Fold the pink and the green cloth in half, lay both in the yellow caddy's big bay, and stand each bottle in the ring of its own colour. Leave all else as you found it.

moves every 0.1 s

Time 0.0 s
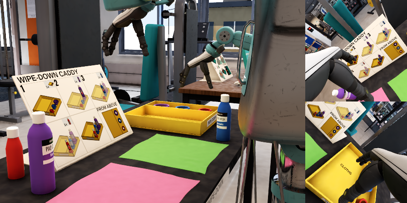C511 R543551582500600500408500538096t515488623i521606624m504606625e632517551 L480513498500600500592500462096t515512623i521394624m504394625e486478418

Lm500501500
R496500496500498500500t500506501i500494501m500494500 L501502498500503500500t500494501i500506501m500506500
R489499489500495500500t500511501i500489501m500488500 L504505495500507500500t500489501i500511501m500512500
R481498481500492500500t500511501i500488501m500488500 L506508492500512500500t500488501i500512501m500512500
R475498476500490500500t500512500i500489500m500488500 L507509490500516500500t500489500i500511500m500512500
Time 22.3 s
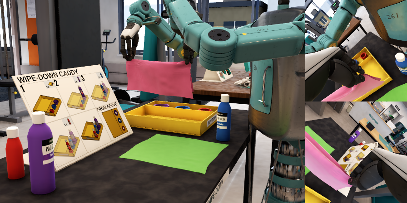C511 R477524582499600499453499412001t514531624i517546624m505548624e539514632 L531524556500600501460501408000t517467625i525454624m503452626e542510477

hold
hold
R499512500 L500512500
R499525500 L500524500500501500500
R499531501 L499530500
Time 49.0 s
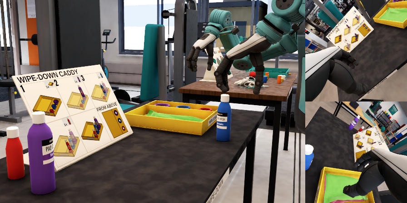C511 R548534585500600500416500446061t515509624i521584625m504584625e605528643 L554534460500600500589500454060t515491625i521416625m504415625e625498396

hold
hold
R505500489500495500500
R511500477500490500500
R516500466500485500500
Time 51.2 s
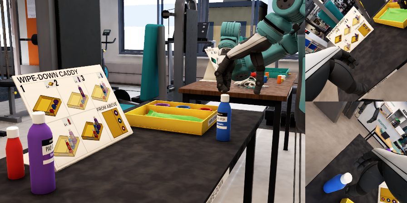C511 R565547549500600500457500410061t515509624i521584625m504584625e596538626 L554534460500600500589500454060t515491625i521416625m504415625e625498396

hold
hold
R500506499t500505500i500495500m500495500
R500513498
R500517499t500505500i500495500m500495500
R500516500t500504500i500495500m500495500
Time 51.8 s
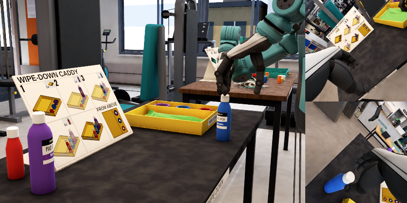C511 R564551549500600500457500410052t515513624i521580625m504580625e598540627 L554534460500600500589500454060t515491625i521416625m504415625e625498396

R501515500t500504500i500495500m500495500
R501514500t500504500i500495500m500495500
R500509500t500504500i500495500m500495500
Rt500504500i500496500m500495500
Rt500504500i500496500m500495500
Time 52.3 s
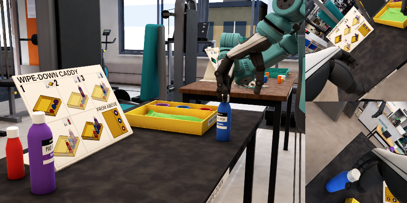C511 R565557549500600500457500410038t516519624i521572625m504572625e601543628 L554534460500600500589500454060t515491625i521416625m504415625e625498396

Rt500504500i500496500m500495500
Rt500504500i500496500m500495500
Rt499504500i500496500m500495500
Rt499504500i500496500m500495500
Rt500505500i500496500m500495500
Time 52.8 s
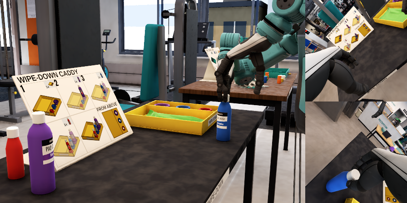C511 R565557549500600500457500410026t515524624i521567625m504565626e601543628 L554534460500600500589500454060t515491625i521416625m504415625e625498396

Rt501500500i500495500m500499500
Rt500505499i500498499m500498499
Rt501512497i499494498m500496498
Rt501520494i499490496m500494497
Rt501520494i499489496
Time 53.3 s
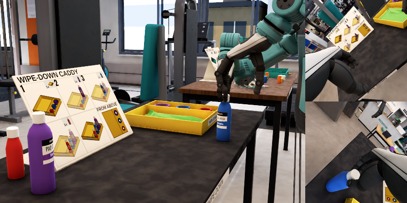C511 R565557549500600500457500410023t515526624i521565625m504563625e601543628 L554534460500600500589500454060t515491625i521416625m504415625e625498396

Ri500488496m500493497
hold
hold
R500488500t502527490i499482494m501490496
R500475500t502528490
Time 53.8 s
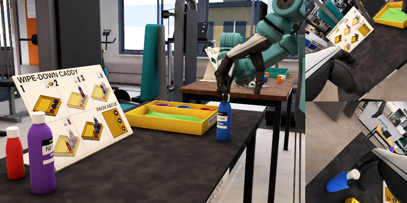C511 R565555549500600500457500410022t515527624i522565625m504563625e600542628 L554534460500600500589500454060t515491625i521416625m504415625e625498396

R500465501t502524492i499484495
R499462504500501500500m500491497
R495466513500504500500t503527491i499482494m500490496
R491473524500507500500t503530489i498480493m500489496
R488484536500510500500t503532488i498479492m500488495
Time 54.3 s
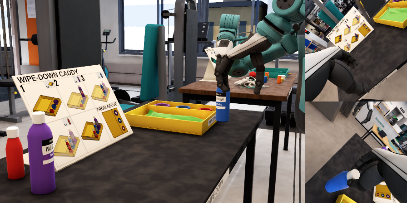C511 R563539552500600500454500411022t515527624i522564625m504563625e594533629 L554534459500600500589500454060t515491625i521416625m504415625e625498396

R486493543500512500500e519495525
R485499545500512500500
R484500545500512499500
R484500546501513500500
R485499546501513500500
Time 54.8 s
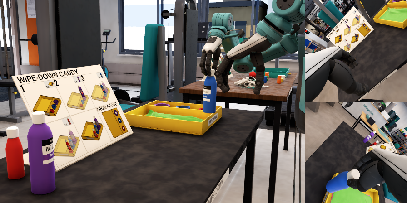C511 R554537578500600500434500425021t515527624i520564625m504562625e606530642 L554534460500600500589500454060t515491625i521416625m504415625e625498396

R485499545500512500500
R484499545500512500500
R484500545501513500500
R485499545501513500500
R485499545500513500500
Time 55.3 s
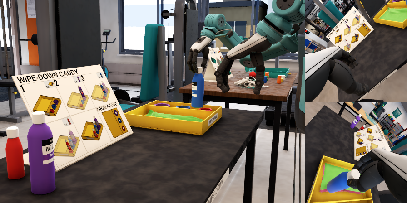C511 R546537602501600500418500442021t515527624i520564625m504562625e616525651 L554534460500600500589500454060t515491625i521416625m504415625e625498396

R484499545500513501500
R485499545501512501500
R485499544501512500500
R486499540500511500500
R488499536500510500500
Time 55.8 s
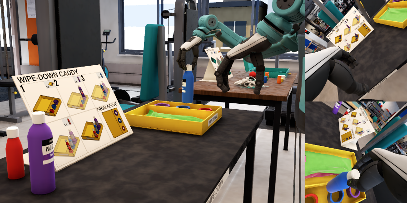C511 R538537625500600499408500462021t515527624i520564625m504562625e621521654 L554534460500600500589500454060t515491625i521416625m504415625e625498396

R490499529501508500500
R493499522501506501500
R495499514500504501500
R497499509500503500500
hold
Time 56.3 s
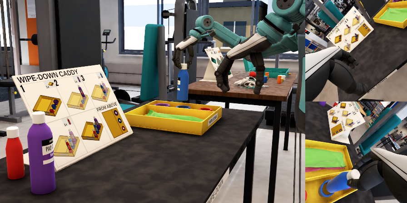C511 R535537636500600499404500472021t515527624i520564625m504562625e621520654 L554534460500600500589500454060t515491625i521416625m504415625e625498396

hold
hold
hold
hold
Rt502532487
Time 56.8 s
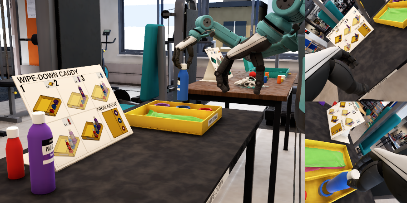C511 R535537637500600500404500472021t515527624i520564625m504562625e620520654 L554534460500600500589500454060t515491625i521416625m504415625e625498396

hold
hold
R501504499
R501508499500500499500
R501510499
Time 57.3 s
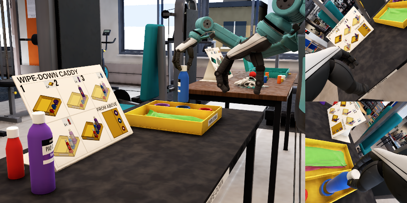C511 R535539636501600500404500472021t514527624i520565625m504563625e621521655 L554534460500600500589500454060t515491625i521416625m504415625e625498396

R501510499
R500510499
R500511499
R500511500
R501510500
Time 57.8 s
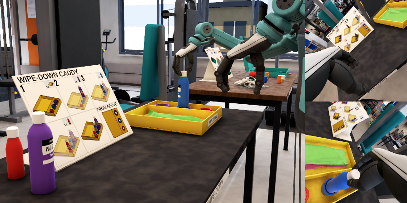C511 R535545636501600500404501472021t514527624i520565625m504563625e623522655 L554534460500600500589500454060t515491625i521416625m504415625e625498396

R500505500
R500501500
hold
hold
R500504500
